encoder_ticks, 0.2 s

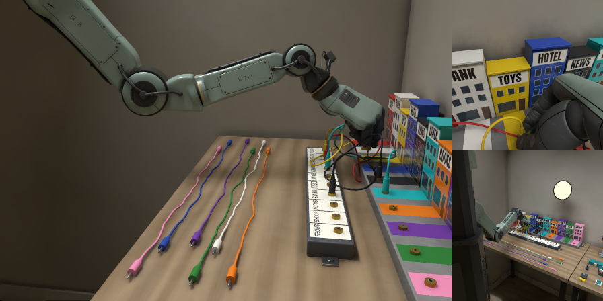R joints 26 33 74 -8 -63 60, 774 -331 70, 50 19 -85, 28 -96 -5, 0, tips 18 43 149, 22 68 151, 8 54 76, -13 52 67. Torso joints 541. Base. Camera 12 -1022 330, 46 84 -28, 88 -48 -1
2347,2424,2892,1952,1333,2731,0,18,43,149,22,68,151,8,54,76,-13,52,67,541,0,0,2048

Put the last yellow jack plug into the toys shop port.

2347,2422,2887,1952,1340,2731,0,20,53,146,23,57,148,8,54,76,-13,52,68,541,0,0,2048
